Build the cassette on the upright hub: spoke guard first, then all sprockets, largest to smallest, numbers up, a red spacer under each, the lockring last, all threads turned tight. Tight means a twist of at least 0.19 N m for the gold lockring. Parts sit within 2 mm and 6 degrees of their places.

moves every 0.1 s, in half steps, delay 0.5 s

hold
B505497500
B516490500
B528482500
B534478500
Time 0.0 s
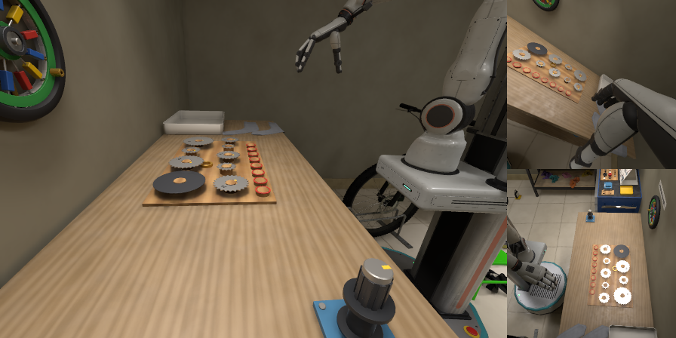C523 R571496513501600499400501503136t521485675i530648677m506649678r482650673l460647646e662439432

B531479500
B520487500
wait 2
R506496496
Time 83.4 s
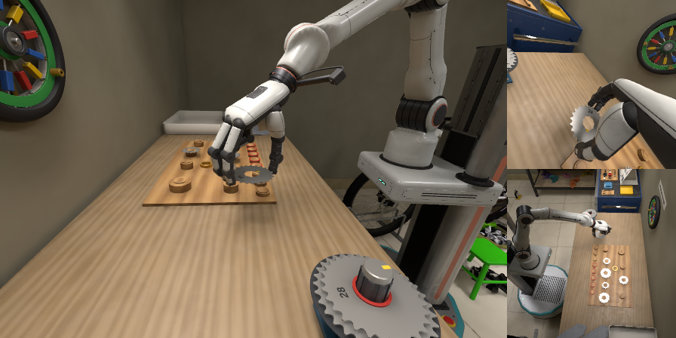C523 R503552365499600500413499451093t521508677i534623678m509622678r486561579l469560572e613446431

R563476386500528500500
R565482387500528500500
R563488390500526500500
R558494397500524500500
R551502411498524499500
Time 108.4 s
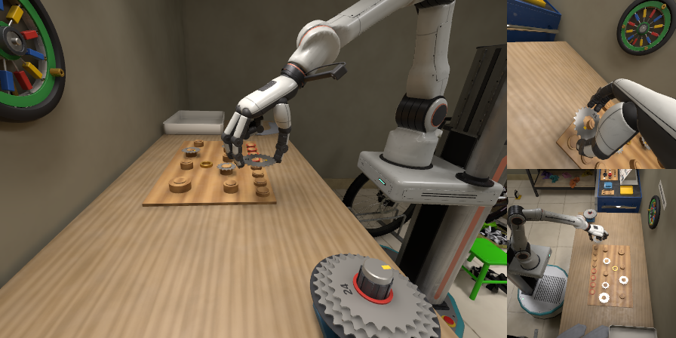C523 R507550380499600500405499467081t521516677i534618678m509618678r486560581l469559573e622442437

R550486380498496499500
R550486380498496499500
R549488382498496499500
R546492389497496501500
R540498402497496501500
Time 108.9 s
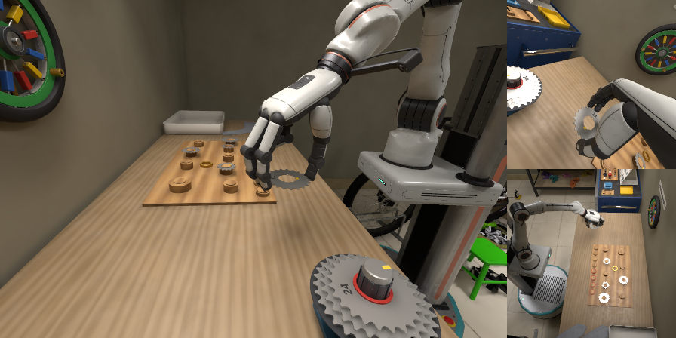C523 R520546346499600501407499464081t521516677i534618678m509618678r486560581l469559573e622444427

R535504417496496498500
R526510441498496499500
R517514464
R507516486
R501510498
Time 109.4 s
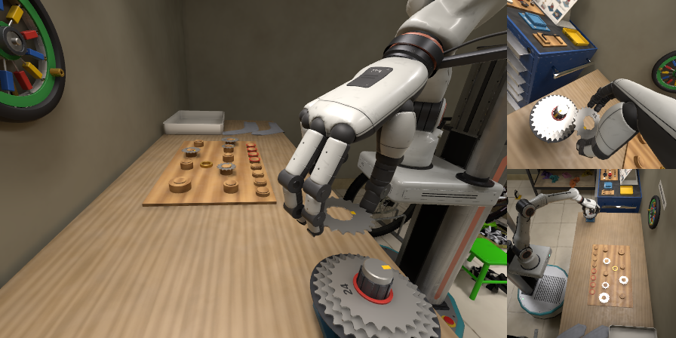C523 R533543314499600501408499461081t521516677i534618678m509618678r486560581l469559573e619450412

hold
R501498503
hold
hold
hold
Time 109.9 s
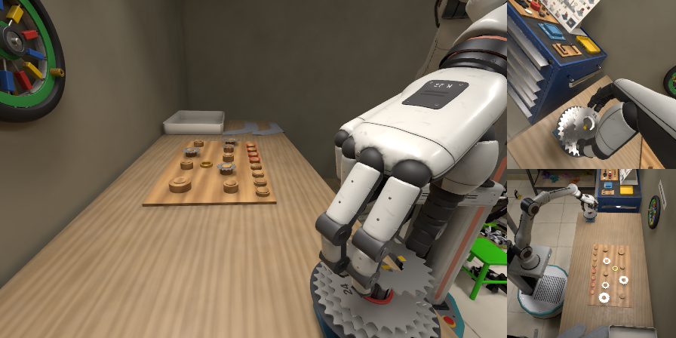C523 R538547298499600501409499459081t521516677i534618678m509618678r486560581l469559573e618455403

R500496504
hold
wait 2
R499502502
R498506504
R498506504
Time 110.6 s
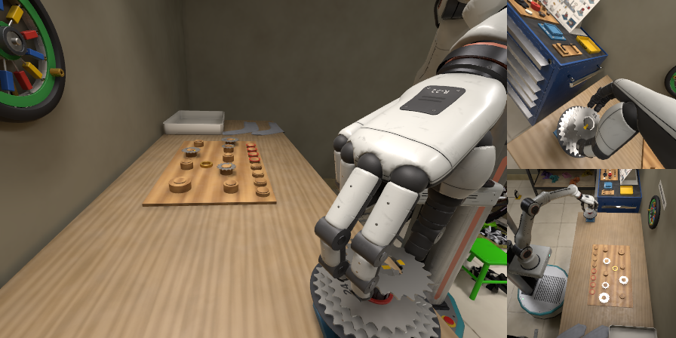C523 R538548298499600500409499459081t521516677i534618678m509618678r486560581l469559573e618455403

R498504504
R499504502t499507500r500501499
R499504502
R499502502
hold
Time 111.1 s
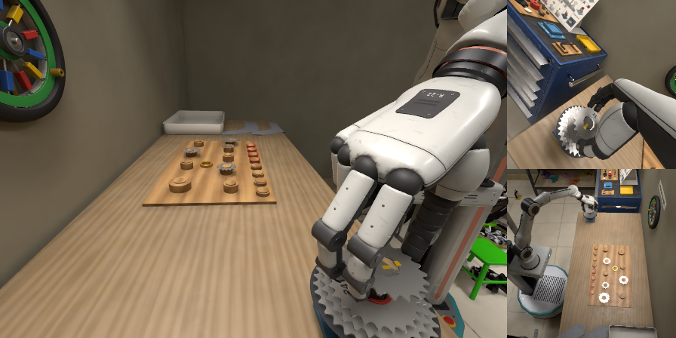C523 R538549299499600500409499459081t521516677i534618678m509618678r486560581l469559573e617455403

hold
hold
R504506502
R504514502500502500500
R502510501
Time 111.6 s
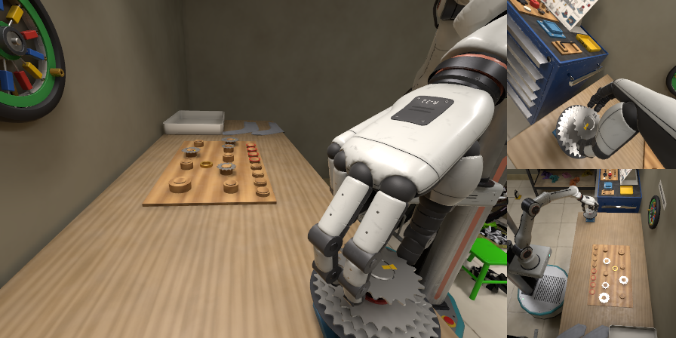C523 R537550299499600500409499459081t520516677i534618678m509618678r486561581l469559573e617456402

hold
hold
hold
R501502503
R501508503t501506500i500498500m500497500
R501510503t500502500i500499500m500499500
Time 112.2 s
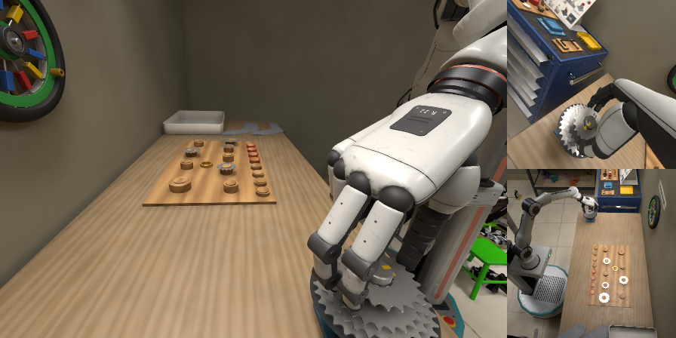C523 R537552299499600500408499460081t520516677i534618678m509618678r486561581l469559573e617456402

R501506503t500499500i500501500m500501500
R501502503t500499500i500501500m500501500
R502500501t500498500i500502500m500502500
R502500501t500498500i500503500m500503500
Rt500495500i500504500m500504500r500499502l500499502
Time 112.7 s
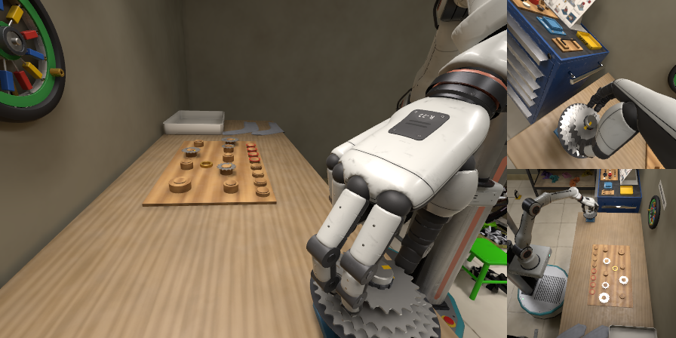C523 R537554299499600500408499460081t520516677i534618678m509618678r486561581l469559573e617456401

Rt501496500r500500505
R501498503r500499506l501497507
R501496503t501503500i500497500m500497500r500497511l501497510
R501484503t500509500i500492500m500491500
R501468503t500512500i500488500m500488500
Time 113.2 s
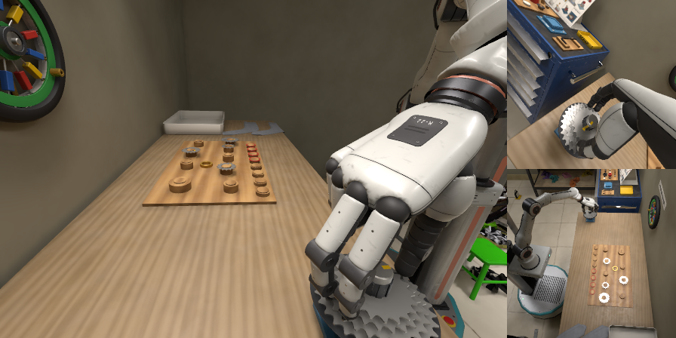C523 R537555299499600500408499460086t520513677i534621678m509621678r486561581l469559573e616457401

R501446507t500511500i500488500m500488500
R498436519t500510500i500488500m500488500
R489450557t500508500i500494500m500495500
R477476600t500502500i499496500m500496500
R470496628t500503500m500498500
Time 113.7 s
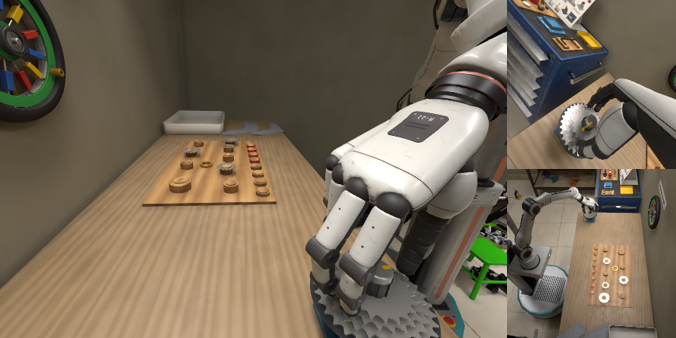C523 R537553299499600500408499460080t521516677i534617678m509617678r486557593l470555584e617457401

R471506632501502498500t500501499i500497499m500497499r500500499l501500499
R471512637t500502500i500499500m500499500r500501500l501500500
R472516635
R471516637500502500500r500500501
R470516634
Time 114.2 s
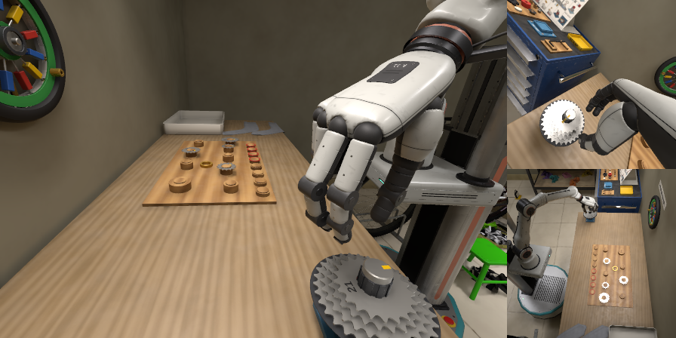C523 R534542314499600500408499460055t521528677i534604678m509605678r486557594l470555585e620450411

R470516634503502499500
R470516634
R471514632503502499500
R472514635
R470514638
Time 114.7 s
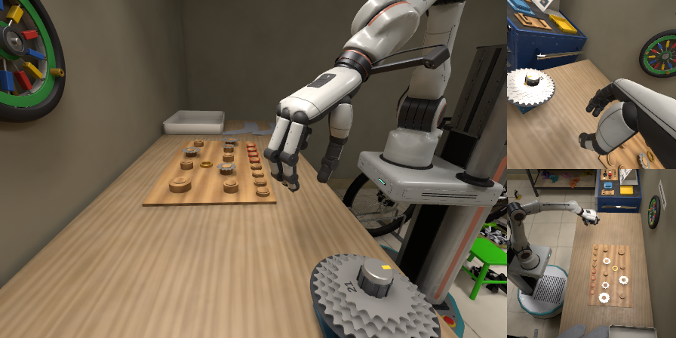C523 R526546350499600499408499461052t521530677i533603678m509603678r486557594l470555585e626442431

R469514636502502501500
R471516637
R471516637503502499500
R471518637
R470518634
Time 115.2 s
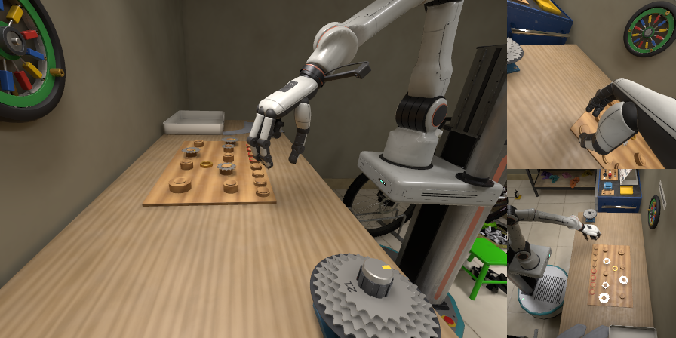C523 R518551387500600499408500462052t521530677i533603678m509603678r486557594l470555585e631440441

R472520629
R476522617503502499500
R482530589
R487538565
R494536537
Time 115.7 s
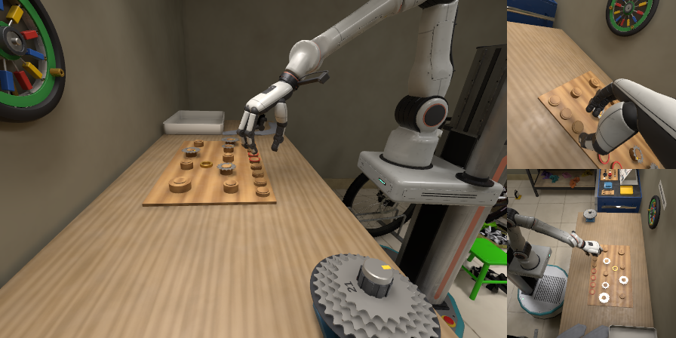C523 R511555423501600498407500463052t521530677i533603678m509603678r486557594l470555585e629440446

R499526515
R502512501
hold
hold
R502498501
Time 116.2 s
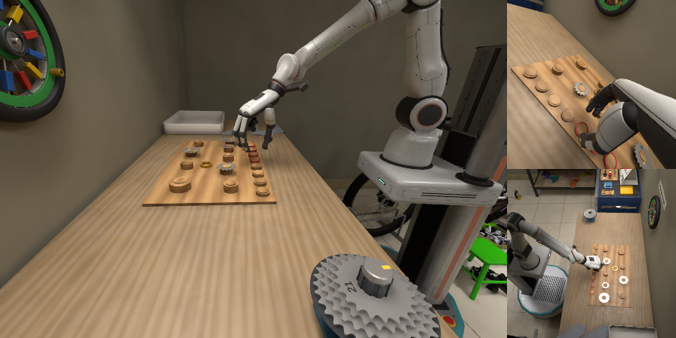C523 R505563448501600498407501464052t521530677i533603678m509603678r486557594l470555585e620442451

R502502501
R502516501
R503532499
R503534499
R502526501
